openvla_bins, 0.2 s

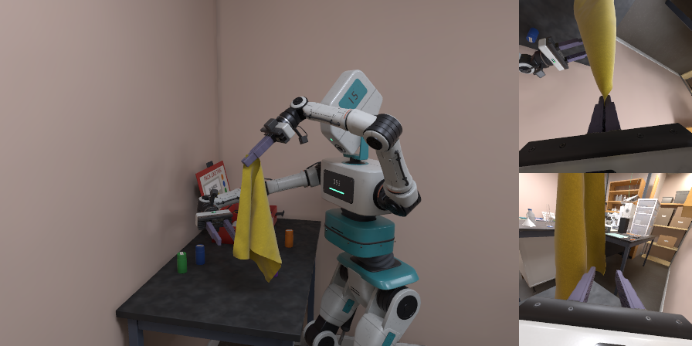R -109 223 1267, 41 37 -84, -91 7 -41, 48. L -40 -36 1197, -69 69 -20, 43 17 -89, 2. Base. Camera 669, 0 -98 -19

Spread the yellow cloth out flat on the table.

136 136 110 128 128 128 95 128 128 128 128 128 128 0 128 128 128
